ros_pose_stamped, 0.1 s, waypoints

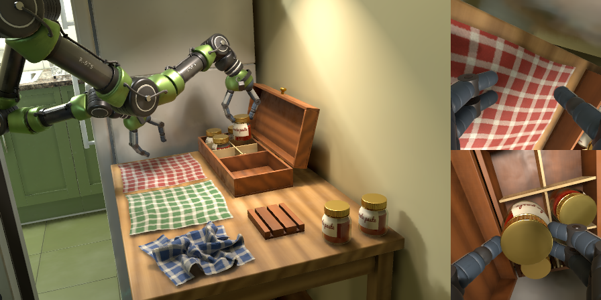R 659 139 144, 0 -1 -100, -99 11 0, 43, tips 0 -31 145, 12 30 146, -12 29 146. L 371 214 66, 39 13 -91, 86 31 41, 59, tips 0 39 145, 12 -37 147, -12 -37 147. Base. Camera 267 -1223 522, 22 92 -33, 96 -26 -7
right_pose: {position: {x: 0.6594, y: 0.1393, z: 0.1443}, orientation: {x: 0.667, y: -0.745, z: 0.004, w: 0.001}}
right_gripper: {position: 0.0432}
right_thumb: {thumb_x: 0.0000, thumb_y: -0.0306, thumb_z: 0.1447}
right_index: {index_x: 0.0115, index_y: 0.0302, index_z: 0.1462}
right_middle: {middle_x: -0.0115, middle_y: 0.0291, middle_z: 0.1464}
left_pose: {position: {x: 0.3715, y: 0.2143, z: 0.0656}, orientation: {x: 0.563, y: 0.800, z: 0.169, w: 0.123}}
left_gripper: {position: 0.0590}
left_thumb: {thumb_x: 0.0000, thumb_y: 0.0388, thumb_z: 0.1455}
left_index: {index_x: 0.0115, index_y: -0.0374, index_z: 0.1466}
left_middle: {middle_x: -0.0115, middle_y: -0.0373, middle_z: 0.1467}
base: {forward: 0.0000, left: 0.0000, turn_left: 0.000}

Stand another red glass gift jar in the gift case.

right_pose: {position: {x: 0.6593, y: 0.1447, z: 0.1433}, orientation: {x: 0.667, y: -0.745, z: 0.004, w: 0.000}}
right_gripper: {position: 0.0285}
right_thumb: {thumb_x: 0.0000, thumb_y: -0.0015, thumb_z: 0.1351}
right_index: {index_x: 0.0115, index_y: 0.0044, index_z: 0.1382}
right_middle: {middle_x: -0.0115, middle_y: 0.0041, middle_z: 0.1385}
left_pose: {position: {x: 0.3714, y: 0.2139, z: 0.0658}, orientation: {x: 0.560, y: 0.802, z: 0.168, w: 0.122}}
left_gripper: {position: 0.0593}
left_thumb: {thumb_x: 0.0000, thumb_y: 0.0391, thumb_z: 0.1455}
left_index: {index_x: 0.0115, index_y: -0.0377, index_z: 0.1466}
left_middle: {middle_x: -0.0115, middle_y: -0.0377, middle_z: 0.1468}
base: {forward: -0.0002, left: 0.0003, turn_left: 0.000}
